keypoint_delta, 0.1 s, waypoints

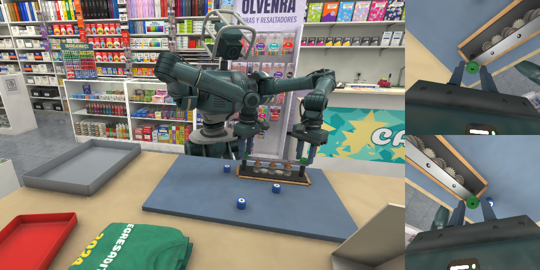R 169 349 742, 0 100 -1, -73 -1 -68, 35. L 380 349 697, 0 100 0, -49 0 87, 36. Base. Camera 454, 0 35 94, 100 -1 0

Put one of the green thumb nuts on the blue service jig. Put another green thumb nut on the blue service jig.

R500500499513501475486501528 L501501500527500507470500493 B500500500
